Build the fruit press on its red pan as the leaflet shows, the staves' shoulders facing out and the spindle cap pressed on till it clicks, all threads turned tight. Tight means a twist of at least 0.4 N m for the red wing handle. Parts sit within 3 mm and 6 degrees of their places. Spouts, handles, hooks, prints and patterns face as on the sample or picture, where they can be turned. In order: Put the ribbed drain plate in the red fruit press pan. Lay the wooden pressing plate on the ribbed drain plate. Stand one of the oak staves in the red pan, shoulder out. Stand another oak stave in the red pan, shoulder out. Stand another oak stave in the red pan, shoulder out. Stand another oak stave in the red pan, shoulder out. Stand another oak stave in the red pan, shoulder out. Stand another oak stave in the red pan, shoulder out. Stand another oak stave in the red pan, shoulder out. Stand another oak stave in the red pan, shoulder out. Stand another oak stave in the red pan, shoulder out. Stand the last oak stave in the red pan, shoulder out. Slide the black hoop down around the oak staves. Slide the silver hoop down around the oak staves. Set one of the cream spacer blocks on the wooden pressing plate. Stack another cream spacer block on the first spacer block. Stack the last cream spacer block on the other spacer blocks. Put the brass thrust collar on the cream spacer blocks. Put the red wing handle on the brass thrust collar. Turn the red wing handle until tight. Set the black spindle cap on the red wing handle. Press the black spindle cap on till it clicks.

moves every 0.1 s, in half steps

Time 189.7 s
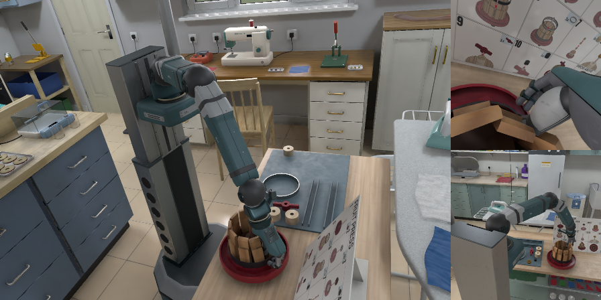C532 R504707423478595524553532422018t517528624i524561626m507562625e468587487

R503454494t499502500
R501448496t499503500
R499442499
R500436500t499502500
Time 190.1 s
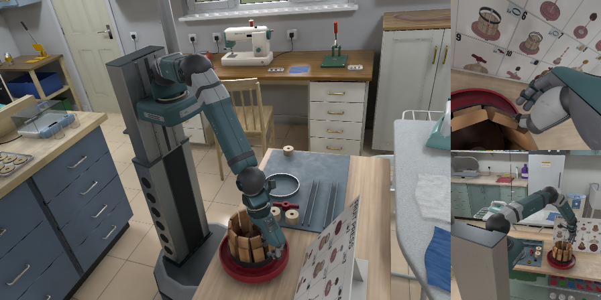C532 R504696423478595524553532422015t516531624i524561626m507562625e467578488

R500430500
R500428500
R500448500
R500478500
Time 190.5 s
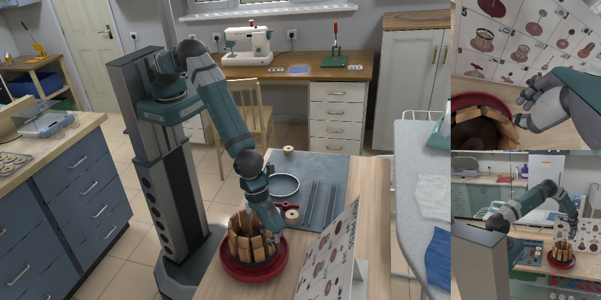C532 R504683423478595524553532422015t515532624i524561626m507562625e465568491

R500496500
hold
hold
hold
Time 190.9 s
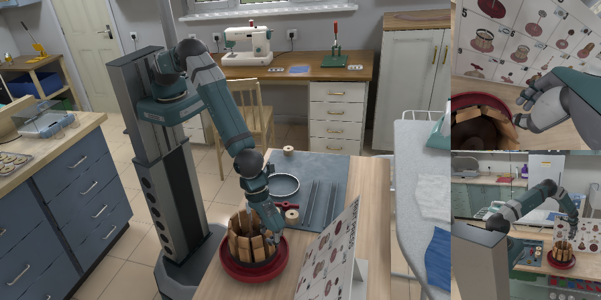C532 R504683423478595524553532422015t515532624i524561626m507562625e465568491

hold
hold
hold
hold
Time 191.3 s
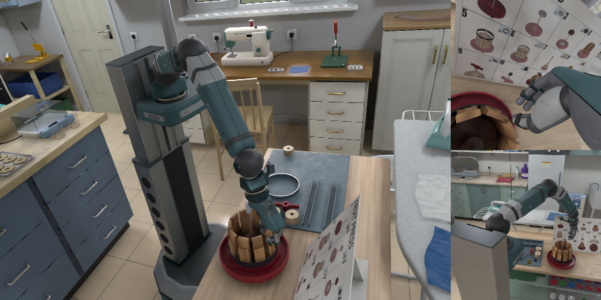C532 R504683423478595524553532422015t515532624i524561626m507562625e465568491

hold
hold
hold
R517492517499498499500i500501500
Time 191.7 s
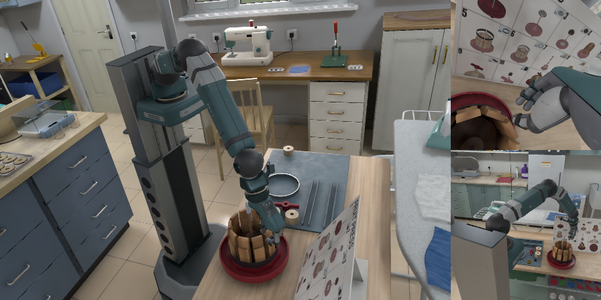C532 R504683423478595524553532422015t515532624i524561626m507562625e465568491

R535486538499494499500
R549488555497488497500
R558496567497486497500
R563512581497484497500
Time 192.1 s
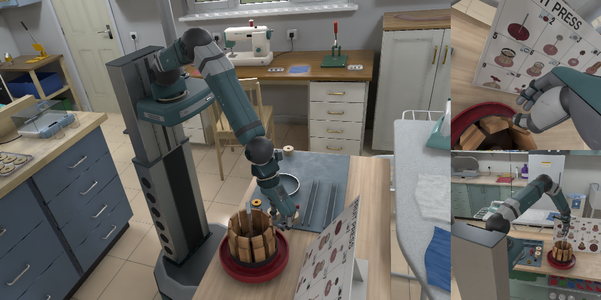C532 R515681435478595520561529426015t515532624i524562626m507562625e470562496

R567526594497484497500
R567534602497482497500
R565536605499482496500
R559538608497482494500
